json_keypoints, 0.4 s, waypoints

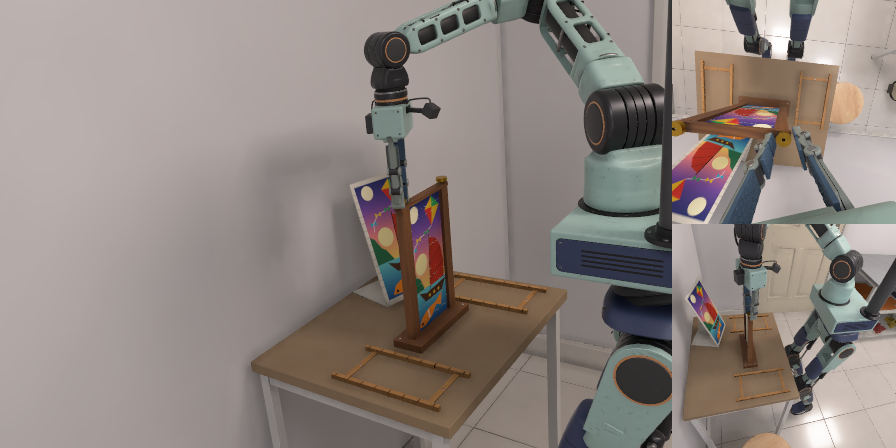R 427 93 340, 0 0 -100, -36 93 0, 31. Base. Camera -257 1105 703, 61 -72 -32, -78 -61 -12
{"arm": {"points": [426.5, 93.0, 460.5, 436.2, 69.2, 340.5, 417.6, 117.0, 340.5]}, "base": [0.0, 0.0, 0.000]}

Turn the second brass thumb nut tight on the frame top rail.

{"arm": {"points": [426.5, 93.1, 460.2, 430.8, 83.2, 340.2, 423.1, 103.3, 340.2]}}
